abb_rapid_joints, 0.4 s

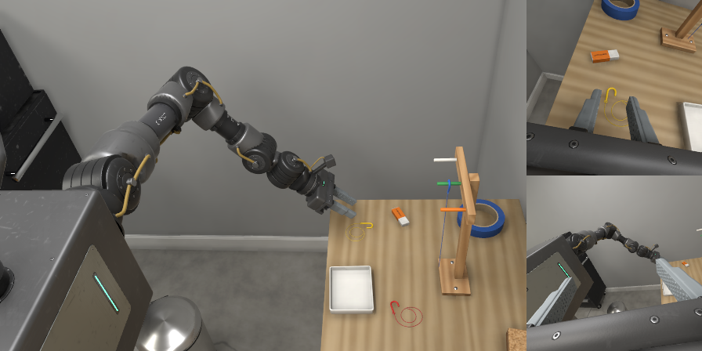R joints 70 38 -35 110 -56 45 -89, 429 -81 562, -35 93 -12, 93 33 -16, 110. L joints 14 83 -65 91 11 -6 -95, 460 622 74, 75 -1 -66, -1 -100 0, 36. Torso joints 882. Camera 524 -303 1082, -21 71 -68, 98 14 -16
T_ROB_R: MoveAbsJ [70.5,37.8,-34.6,110.5,-55.8,44.6,-88.7], vmax, fine, tool0;
T_ROB_R: g_MoveTo 110.0;
T_ROB_L: MoveAbsJ [13.6,82.7,-65.4,90.7,10.8,-6.2,-94.7], vmax, fine, tool0;
T_ROB_L: g_MoveTo 35.7;
Set_torso [881.7];

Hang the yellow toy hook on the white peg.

T_ROB_R: MoveAbsJ [70.4,37.8,-34.6,110.4,-55.8,44.6,-88.7], vmax, fine, tool0;
T_ROB_L: MoveAbsJ [19.2,76.8,-68.5,83.8,8.7,-5.3,-95.7], vmax, fine, tool0;
T_ROB_L: g_MoveTo 31.7;
